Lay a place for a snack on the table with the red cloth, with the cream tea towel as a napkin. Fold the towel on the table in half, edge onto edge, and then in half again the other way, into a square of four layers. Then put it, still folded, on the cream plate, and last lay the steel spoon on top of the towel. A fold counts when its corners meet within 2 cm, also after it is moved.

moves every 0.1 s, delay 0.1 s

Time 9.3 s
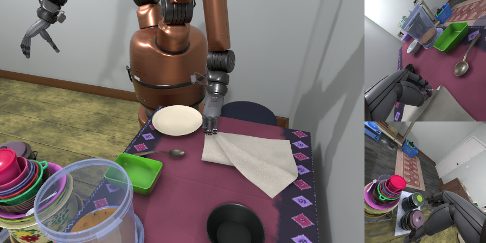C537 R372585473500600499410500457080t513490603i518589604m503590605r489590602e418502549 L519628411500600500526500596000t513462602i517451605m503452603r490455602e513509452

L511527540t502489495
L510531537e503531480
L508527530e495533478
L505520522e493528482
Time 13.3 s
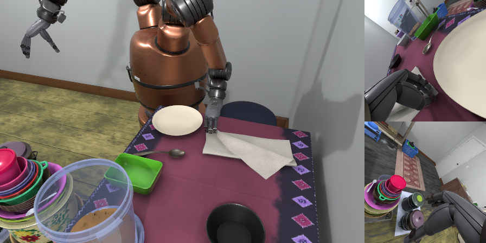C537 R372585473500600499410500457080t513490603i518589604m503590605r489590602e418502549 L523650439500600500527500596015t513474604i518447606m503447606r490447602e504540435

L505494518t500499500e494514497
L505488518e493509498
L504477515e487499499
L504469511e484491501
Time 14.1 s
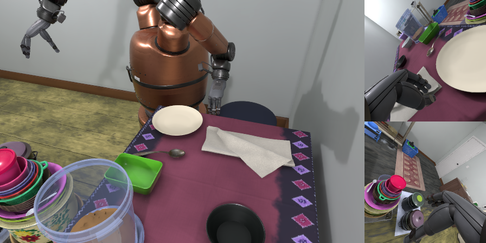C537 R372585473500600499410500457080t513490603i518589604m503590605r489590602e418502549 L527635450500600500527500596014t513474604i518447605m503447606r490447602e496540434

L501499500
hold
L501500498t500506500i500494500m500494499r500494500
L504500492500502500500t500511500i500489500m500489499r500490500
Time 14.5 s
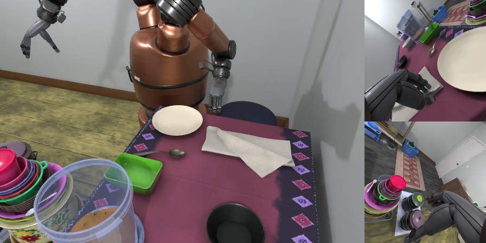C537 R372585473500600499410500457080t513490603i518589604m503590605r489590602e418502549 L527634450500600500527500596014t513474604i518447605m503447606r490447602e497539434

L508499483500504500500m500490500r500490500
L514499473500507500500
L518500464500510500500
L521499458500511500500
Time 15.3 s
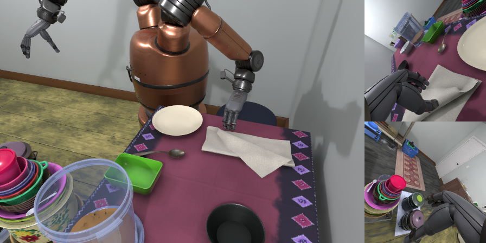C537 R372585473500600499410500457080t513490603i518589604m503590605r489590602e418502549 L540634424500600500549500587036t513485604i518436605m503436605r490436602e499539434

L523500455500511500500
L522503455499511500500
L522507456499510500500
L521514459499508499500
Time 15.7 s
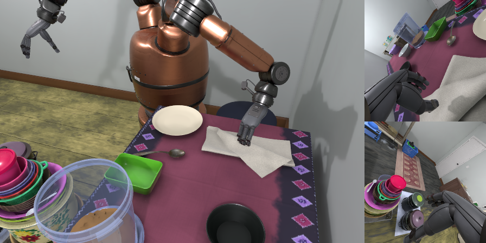C537 R372585473500600499410500457080t513490603i518589604m503590605r489590602e418502549 L549634404500600501563500577036t513485604i518436605m503436605r490436602e506547433

L518519464499505499500
L513518472499503500500
L509514481499502500500
L505507490
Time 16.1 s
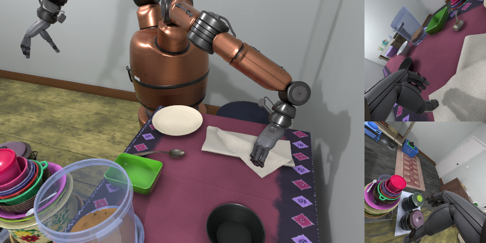C537 R372585473500600499410500457080t513490603i518589604m503590605r489590602e418502549 L557642389500600501570499571036t513485604i518436605m503436605r490436602e518560435

hold
hold
hold
L500501500
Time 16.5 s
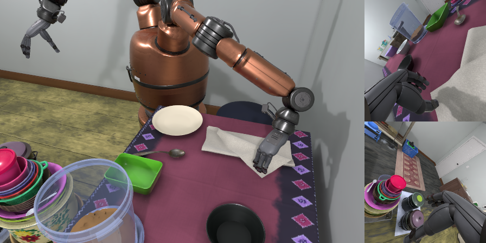C537 R372585473500600499410500457080t513490603i518589604m503590605r489590602e418502549 L558643387500600501571499571036t513485604i518436605m503436605r490436602e520563436

L500507499
L499514499500501500500
L499514499
L500509499
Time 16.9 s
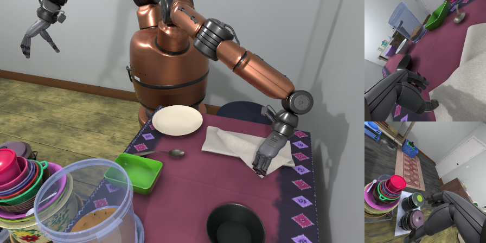C537 R372585473500600499410500457080t513490603i518589604m503590605r489590602e418502549 L558647386500600501571500570036t513485604i518436605m503436605r490436602e521565436

L500505500
L500504500
L500503500
L500503500
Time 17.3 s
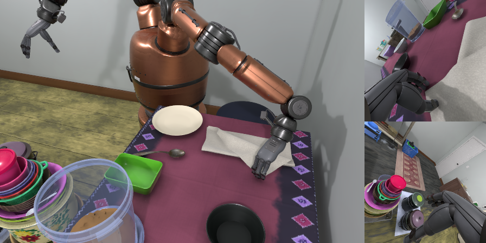C537 R372585473500600499410500457080t513490603i518589604m503590605r489590602e418502549 L558650386500600501571500570036t513485604i518436605m503436605r490436602e522568437

L500504500
L500504501
hold
hold
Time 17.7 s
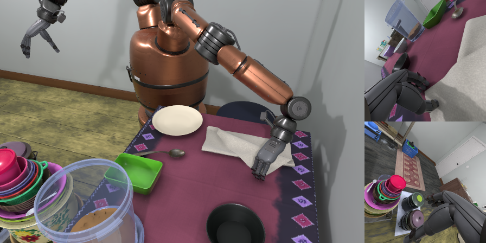C537 R372585473500600499410500457080t513490603i518589604m503590605r489590602e418502549 L558650386500600500571500570036t513485604i518436605m503437605r490436602e522568437

hold
Lt500497500r500505500
Lt500491499i500504500m500502500
Lt501484497i500508499m500504499
Lt502479495i499511498m500506499r500502500
Lt502483495i499510498m500506499r500503500
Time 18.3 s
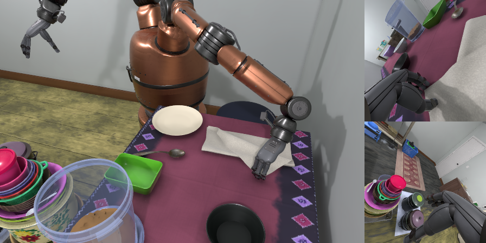C537 R372585473500600499410500457080t513490603i518589604m503590605r489590602e418502549 L558650386500600500571500570028t513479604i518439605m503438605r490441602e522568437

Lt500493498i500506499r500504500
L501503501t500495499i500505499m500505500r500505500
L501503501t500498500i500503500
Lt500501501i500502500r500503500
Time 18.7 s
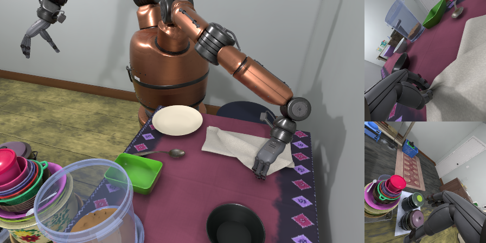C537 R372585473500600499410500457080t513490603i518589604m503590605r489590602e418502549 L557651386500600500571500570006t514464600i517448603m503444603r490445602e522569437

L501504502t499504502i500499501m500501501r500503500
Lt499506503r500503500
Lt499506502i500498501
Lt500503501i500499501m500501501
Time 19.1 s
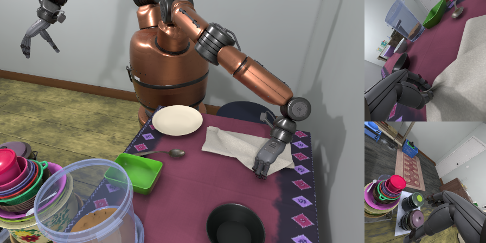C537 R372585473500600499410500457080t513490603i518589604m503590605r489590602e418502549 L557651386500600500571500570007t513467602i517449603m503446604r490449602e522569437

Lr500501500
Lt500497499i500501500m500502500
Lt501490497i500505499m500504500r500501500
Lt501488496i500506498m500504499
L501504502r500501500
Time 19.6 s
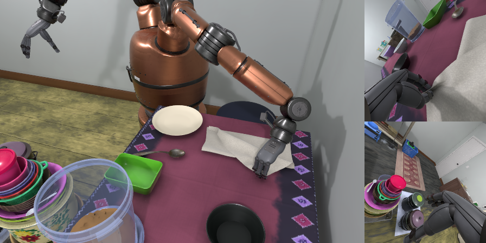C537 R372585473500600499410500457080t513490603i518589604m503590605r489590602e418502549 L557651386500600500571500570001t514464601i517451603m503449604r490450602e522569437

Lt501491497i500506499m500503500r500502500
hold
Li500507498m500503499
Lt501490496i500509498m500504499r500502500
Lr500502500
hold
Lt500489495i499509497m500503499r500502500
Lt500488495m501503499
L503497503500499500500
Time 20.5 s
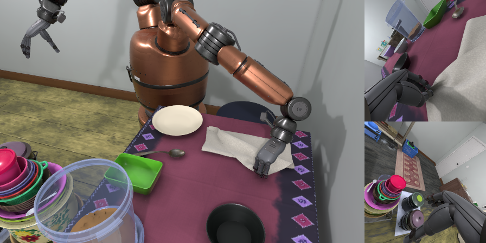C537 R372585473500600499410500457080t513490603i518589604m503590605r489590602e418502549 L557650386500600500571500570000t514464602i518451605m503453604r490454602e522569437

L508492510501496499500
L513484516501494499500i499510497m500504499
L517474522500492500500t501488495r500501500
L521468525500490500500
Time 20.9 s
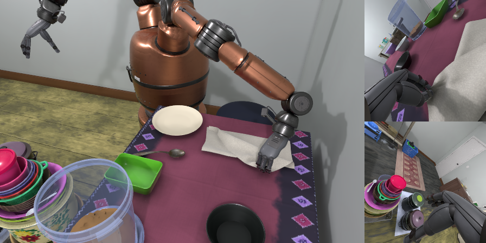C537 R373585473500600499410500457080t513490603i518589604m503590605r489590602e418502549 L561647389500600501567499574000t514463602i517451605m504453604r490455602e522564437

L525468527500488500500t501486494i500510496m500504498
L527477528500486500500i500511496r500501500e505482503
L529490529501484500500e509493504
L529506526501484500500e513504505
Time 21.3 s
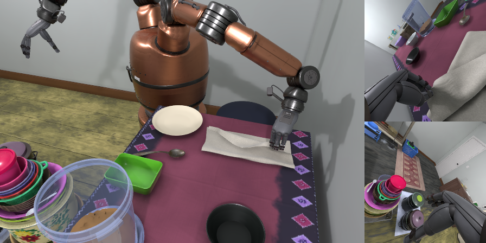C537 R372585473500600499410500457080t513490603i518589604m503590605r489590602e418502549 L571635401500600500553500585000t514464603i517451605m503453604r490456602e523553437

L528520521500485500500m500504498
L522525517500488500500
L516520512500491500500
L510512507500494499500
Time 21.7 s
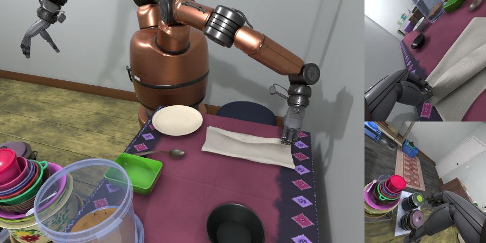C537 R373585473500600499410500457080t513490603i518589604m503590605r489590602e418502549 L583641410500600501533499594000t514464603i517452605m503454604r490457602e529557440

hold
hold
hold
hold
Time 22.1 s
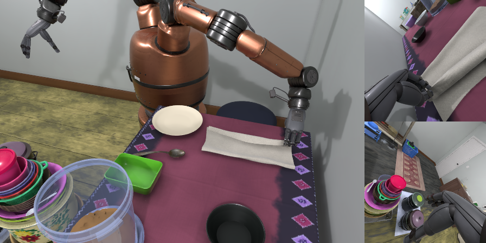C537 R372585473500600499410500457080t513490603i518589604m503590605r489590602e418502549 L585644412501600501528499596000t514464603i517452605m503454604r490457602e531559440

hold
L500505507500500501500
L501510514
L501512516
L501510514499500500500
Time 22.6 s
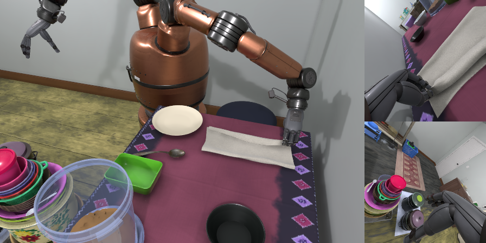C537 R372585473500600499410500457080t513490603i518589604m503590605r489590602e418502549 L586647416500600501528499596000t514464603i517452605m503454604r490457602e532560441

L501506509t500492496i500507497m501502499r500498500
L500502503t499502500i500501499m500497500r500494500
Lt499509502i500496500m500494501r500492500
Lt499511502m500494501r500492500
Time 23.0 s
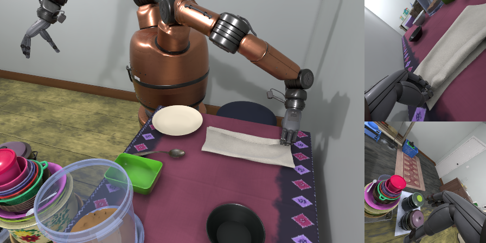C537 R372585473500600499410500457080t513490603i518589604m503590605r489590602e418502549 L586649419500600500528500596000t513465602i517451605m503452604r490453602e533562442

Li500495501
Li500498500
Lt500501500
L501499501
L502500507
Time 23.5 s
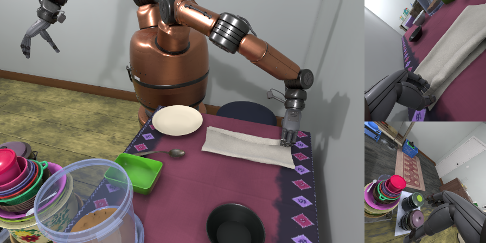C537 R372585473500600499410500457080t513490603i518589604m503590605r489590602e418502549 L586649419500600500528500596015t513475604i517447605m503447605r490447602e533562442

L504500513
L505500517
L505498518
L505494518
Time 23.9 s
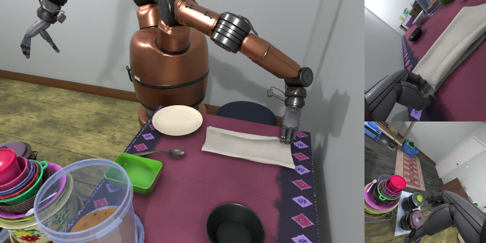C537 R372585473500600499410500457080t513490603i518589604m503590605r489590602e418502549 L587649423500600500528500596015t513474604i517447605m504447605r490447602e535562443

L505488518
L504477515e502487501
L503468511e498482499
L502470507
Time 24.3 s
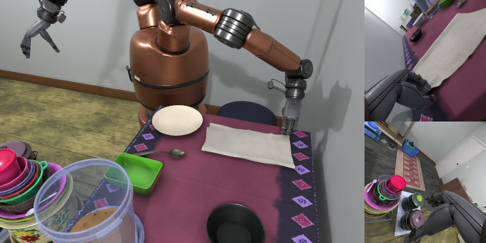C537 R373585473500600499410500457080t513490603i518589604m503590605r489590602e418502549 L589644431500600500528500596015t513474604i517447605m504447605r490447602e536558444

L502478505
L501489503
hold
hold
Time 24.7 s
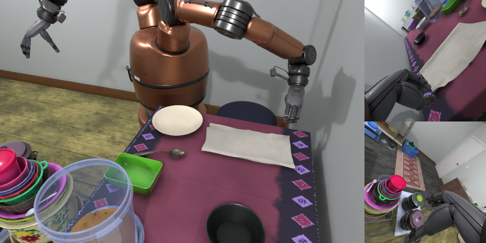C537 R372585473500600499410500457080t513490603i518589604m503590605r489590602e418502549 L590634433500600500528500596015t513474604i517447605m504447605r490447602e536552444

hold
L493499499500495500500t500513500i500488500m500488500r500487500
L484500498500488500500t500515500i500485500m500485500
L473500496500480500500r500487500
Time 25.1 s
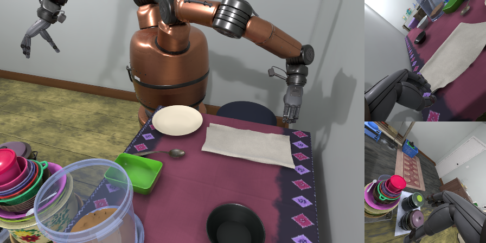C537 R373585473500600499410500457080t513490603i518589604m503590605r489590602e418502549 L588634433500600500523500597025t513479605i517442605m503442605r490441603e535551443

L466500496500474500500
L461499496500471500500e456476487
L458500496500470500500e453475490
L458500496500469500500
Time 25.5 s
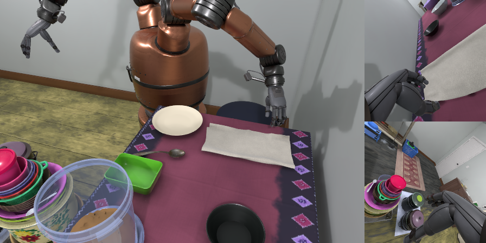C537 R372585473500600499410500457080t513490603i518589604m503590605r489590602e418502549 L573634431500600499484501599044t513489604i517432605m503432605r490432602e520542438

L459500497500469500500
L459500497500469499500
L459500496500469499500
L458502496501469500500e435494504
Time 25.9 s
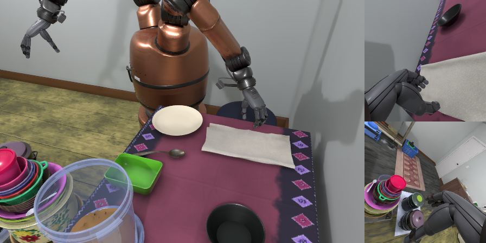C537 R372585473500600499410500457080t513490603i518589604m503590605r489590602e418502549 L555635429501600499441501580044t513489604i517432605m503432605r490432602e499532437

L457505497501469500500e417514507
L457510496500470499500e411528513
L458514494499473498500e428527518
L467515495499480499500e453518516
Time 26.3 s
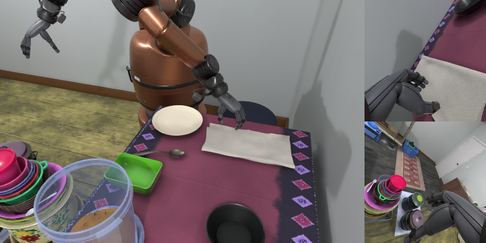C537 R372585473500600499410500457080t513490603i518589604m503590605r489590602e418503549 L536638428501600500411501546044t513489604i517432605m503432605r490432602e466535440

L477513497500487500500
L488507499500493500500
L496502500
hold
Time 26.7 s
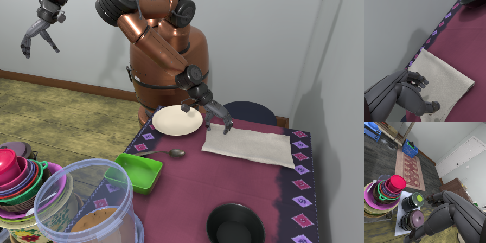C537 R372585473500600499410500457080t513490603i518589604m503590605r489590602e418503549 L528642427501600499405502530044t513489604i517432605m503432605r490432602e453540445

hold
L499510502
L498519505e492525499
L500516510e487527502
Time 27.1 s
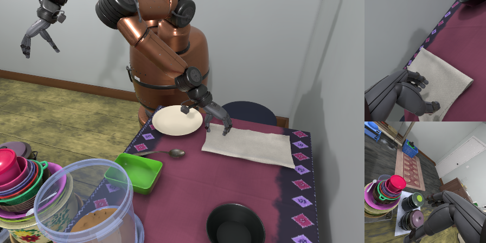C537 R372585473500600499410500457080t513490603i518589604m503590605r489590602e418502549 L527646427501600499405501530044t513489604i517432605m503432605r490432602e452542445

L503509515e489522503
L505504517e491517503
L505501515e492516504
L503500509501500500500
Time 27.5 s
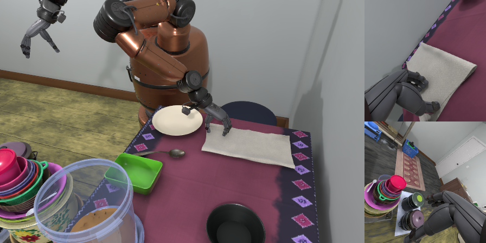C537 R372585473500600499410500457080t513490603i518589604m503590605r489590602e418502549 L529649433501600499405502530044t513489604i517432605m503432605r490432602e448552446

hold
L500499501
hold
hold
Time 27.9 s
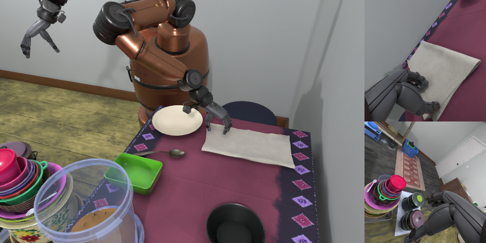C537 R372585473500600499410500457080t513490603i518589604m503590605r489590602e418502549 L529649435501600500405501530044t513489604i517432605m503432605r490432602e447554447

L500501500
L500503501499500499500
L500503501
L500503500500500500500
L500504500
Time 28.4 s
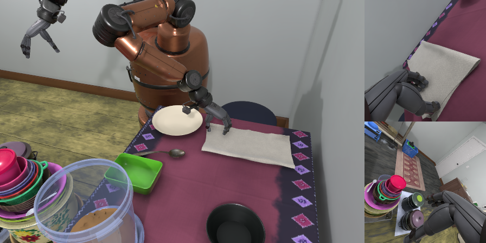C537 R372585473500600499410500457080t513490603i518589604m503590605r489590602e418502549 L529650435502600499405502530045t513489604i517432605m503432605r490432602e446556447

hold
hold
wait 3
Lt499499501
hold
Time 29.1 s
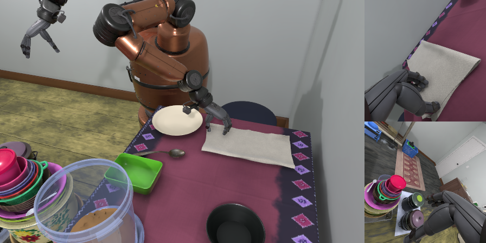C537 R372585473500600499410500457080t513490603i518589604m503590605r489590602e418502549 L529650435501600499405502530045t513489604i517432605m503432605r490432602e446556447

hold
L500503500
L500503500501500501500
hold
hold
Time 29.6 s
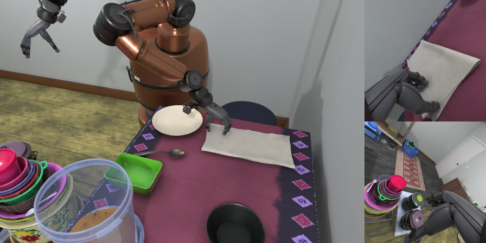C537 R372585473500600499410500457080t513490603i518589604m503590605r489590602e418502549 L529650435500600500405500530044t512489605i517432605m503432605r490432602e447555446

hold
hold
L500503501500501500500
L500503501500501501500
L500503500500500501500t500500499
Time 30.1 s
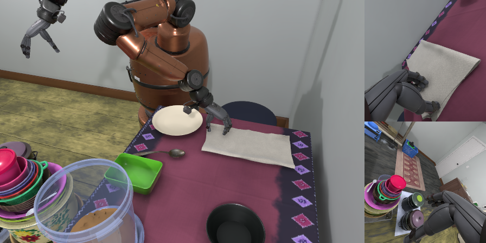C537 R372585473500600499410500457080t513490603i518589604m503590605r489590602e418502549 L529650435500600500405500530044t513489605i517432605m503432605r490432602e448554446

L500503500501500501500
hold
Lm500500501
hold
